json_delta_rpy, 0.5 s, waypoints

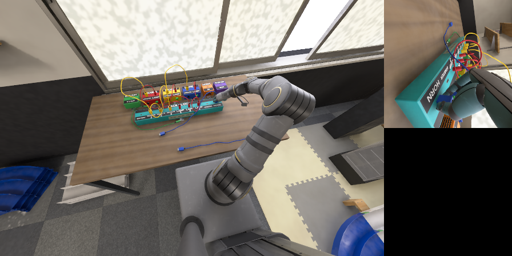R 509 -119 58, 50 5 -86, 1 100 6, 2, tips 13 29 104, 13 51 105, 6 38 53. Base. Camera 6 144 625, 52 -11 -85, -21 -98 0

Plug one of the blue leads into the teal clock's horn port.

{"arm": {"position": {"x": -0.1, "y": -0.4, "z": -12.0}, "rotation": {"roll": 1.2, "pitch": 0.7, "yaw": -1.0}, "grip": 0.00, "thumb": {"thumb_x": 4.3, "thumb_y": 32.2, "thumb_z": -17.1}, "index": {"index_x": 7.0, "index_y": -32.3, "index_z": -19.1}, "middle": {"middle_x": 0.0, "middle_y": 0.0, "middle_z": -0.1}}, "base": {"forward": 0.1, "left": -0.2, "turn_left": 0.0}}
